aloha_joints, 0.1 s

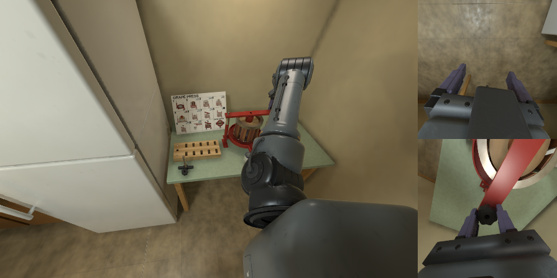R joints 33 120 -139 50 26 64 -139, -185 -861 1027, -1 1 -100, 76 -65 -1, 41. L joints -11 -4 -8 118 -17 -108 23, 350 160 772, 0 0 -100, 0 -100 0, 94. Torso joints 476. Base. Head -85 46. Camera 166 -80 1531, 5 -69 -72, -100 -8 0
[-0.197, -0.063, -0.145, 2.062, -0.289, -1.888, 0.406, 1.00, 0.570, 2.097, -2.432, 0.864, 0.451, 1.117, -2.430, 0.43, 0.476, 0.000, 0.000, 0.000, -1.492, 0.804]

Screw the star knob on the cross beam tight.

[-0.197, -0.063, -0.146, 2.062, -0.289, -1.888, 0.407, 1.00, 0.564, 2.117, -2.349, 0.893, 0.262, 1.129, -2.125, 0.37, 0.476, 0.000, 0.000, 0.000, -1.489, 0.804]
